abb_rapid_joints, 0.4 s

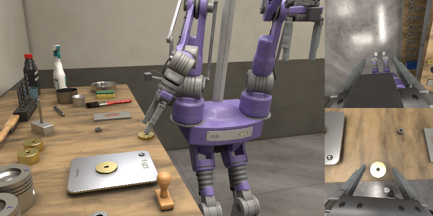R joints 27 -12 118 -26 74 -105, 232 -432 45, -5 -50 -87, -99 11 0, 80. L joints -25 10 64 -3 83 25, 413 -8 286, 0 0 -100, 0 -100 0, 80. Torso joints 291. Camera 1101 -592 383, -93 23 -30, 24 97 0
T_ROB_R: MoveAbsJ [26.7,-12.4,118.3,-25.7,74.0,-104.9], vmax, fine, tool0;
T_ROB_R: g_MoveTo 79.8;
T_ROB_L: MoveAbsJ [-24.6,9.9,64.1,-3.2,83.1,24.8], vmax, fine, tool0;
T_ROB_L: g_MoveTo 80.0;
Set_torso [290.5];

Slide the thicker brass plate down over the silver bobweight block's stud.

T_ROB_R: MoveAbsJ [26.7,-8.6,124.7,-25.7,73.9,-105.0], vmax, fine, tool0;
